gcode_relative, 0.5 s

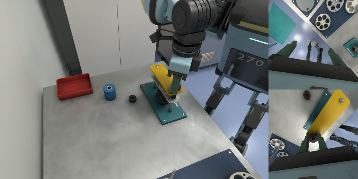R 469 -190 135, 0 0 -100, -96 -29 0, 28. L 482 130 216, 0 0 -100, 0 -100 0, 110. Base. Camera 837 -53 491, -55 -44 -71, -63 77 1

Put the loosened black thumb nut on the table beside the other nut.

T1 G91 G1 X-0.4 Y0.1 Z1.1 A0.0 B0.0 C61.0 S0.0
